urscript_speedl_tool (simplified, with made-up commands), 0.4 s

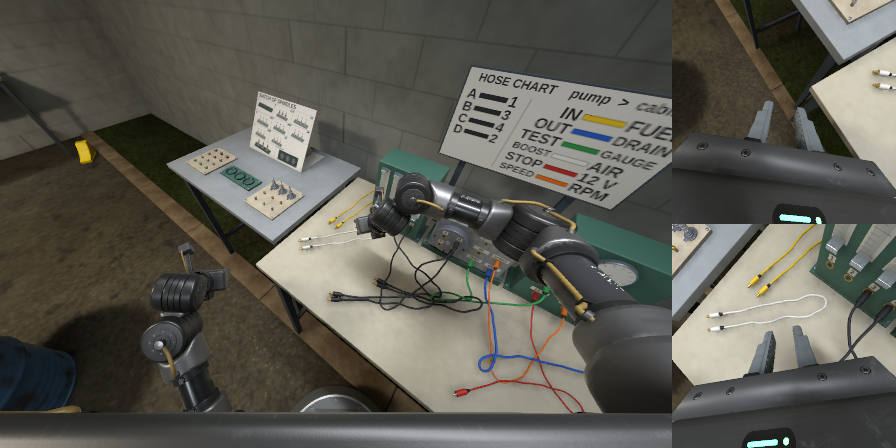R 101 559 490, -14 82 56, 97 -1 26, 25. L -342 578 323, -17 77 61, 98 8 18, 31. Base. Head 0 48. Camera 717, 0 74 67, 100 0 0

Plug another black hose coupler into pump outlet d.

right: speedl(in_tool([-0.153, 0.013, 0.008, 0.37, 0.00, -0.52]), a=5)
right: rq_move(200)
left: speedl(in_tool([0.000, 0.000, 0.000, 0.00, 0.00, 0.00]), a=5)
left: rq_move(182)
set_base([0.000, 0.000, 0.000])
set_head([0.00, 0.00])
